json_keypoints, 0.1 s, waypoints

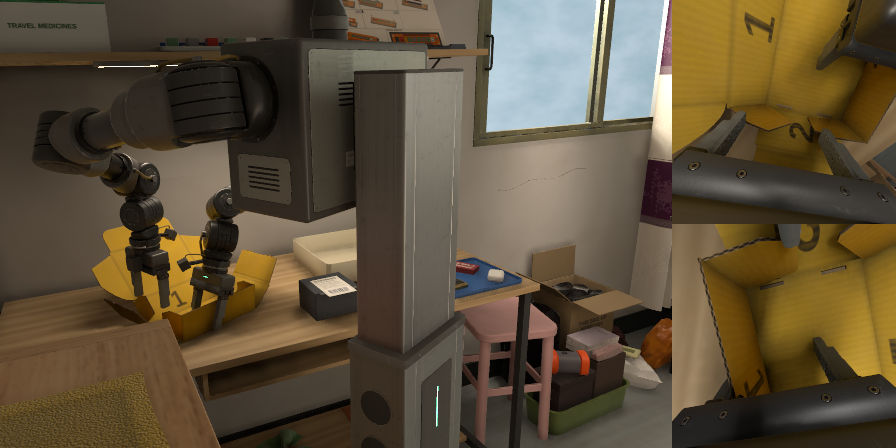R 455 17 16, 2 31 -95, 100 1 3, 75. L 533 109 89, 3 0 -100, -100 -1 -3, 97. Base. Camera -579 758 593, 61 -74 -27, -78 -63 -3
{"right": {"points": [452.3, -20.4, 130.0, 407.4, 16.2, 14.7, 502.3, 17.5, 17.2]}, "left": {"points": [529.9, 108.9, 208.5, 474.8, 108.0, 86.8, 592.0, 109.3, 90.2]}, "base": [0.0, 0.0, 0.000]}

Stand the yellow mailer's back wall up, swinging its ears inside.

{"right": {"points": [455.8, -20.5, 122.2, 407.8, 16.3, 8.1, 503.0, 17.5, 8.2]}, "left": {"points": [505.6, 105.9, 201.7, 457.2, 105.4, 81.9, 552.8, 106.7, 81.5]}, "base": [-0.1, 0.0, -0.001]}
